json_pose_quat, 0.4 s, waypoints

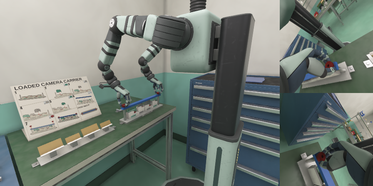R 398 -192 117, 0 1 -100, -94 -35 0, 20, tips 10 23 104, 21 58 105, 5 54 104, -8 36 47. L 401 162 116, -1 1 -100, 93 38 -1, 22, tips 16 -21 105, 20 -54 105, 5 -57 105, -9 -37 47. Base. Camera -203 680 391, 65 -72 -25, -75 -66 -4
{"right": {"position": [0.398, -0.192, 0.117], "rotation": [0.003, -0.822, 0.569, 0.005], "gripper": 0.020, "thumb": [0.010, 0.023, 0.104], "index": [0.021, 0.058, 0.105], "middle": [0.005, 0.054, 0.104], "ring": [-0.008, 0.036, 0.047]}, "left": {"position": [0.401, 0.162, 0.116], "rotation": [0.005, -0.557, -0.830, 0.000], "gripper": 0.022, "thumb": [0.016, -0.021, 0.105], "index": [0.020, -0.054, 0.105], "middle": [0.005, -0.057, 0.105], "ring": [-0.009, -0.037, 0.047]}, "base": [0.000, 0.000, 0.000]}

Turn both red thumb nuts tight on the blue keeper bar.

{"right": {"position": [0.400, -0.193, 0.118], "rotation": [0.001, -0.611, 0.792, 0.005], "gripper": 0.000, "thumb": [0.019, 0.037, 0.100], "index": [0.019, 0.049, 0.103], "middle": [0.005, 0.050, 0.102]}, "left": {"position": [0.401, 0.162, 0.117], "rotation": [0.006, -0.782, -0.624, 0.003], "gripper": 0.001, "thumb": [0.012, -0.036, 0.100], "index": [0.019, -0.048, 0.103], "middle": [0.005, -0.048, 0.102]}, "base": [0.000, 0.000, 0.001]}
